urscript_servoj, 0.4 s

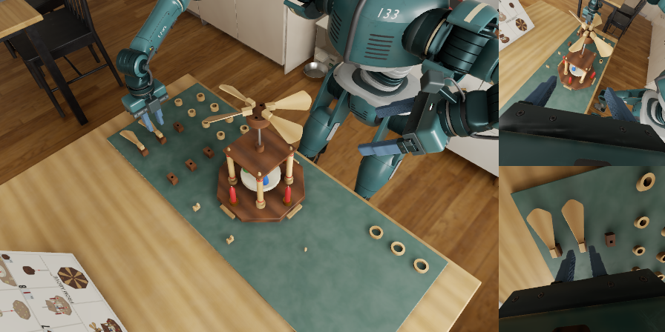R joints 101 40 -119 65 -72 74 -70, 575 -327 80, 0 0 -100, -100 -1 0, 26. L joints 114 81 -89 113 135 -69 -37, 403 232 337, 24 -75 -62, -95 -31 1, 90. Torso joints 399. Base. Camera 864 421 833, -39 -46 -79, -72 69 -5
servoj([1.7639, 0.6914, -2.0741, 1.1322, -1.2604, 1.2999, -1.2256]) # right
rq_move(194) # right
servoj([1.9907, 1.4055, -1.5536, 1.9683, 2.3536, -1.2013, -0.6375]) # left
rq_move(46) # left
set_torso([0.399])
set_base([0.000, 0.000, 0.0000])

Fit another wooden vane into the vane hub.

servoj([1.7018, 0.6769, -2.0751, 1.1038, -1.2717, 1.2489, -1.2257]) # right
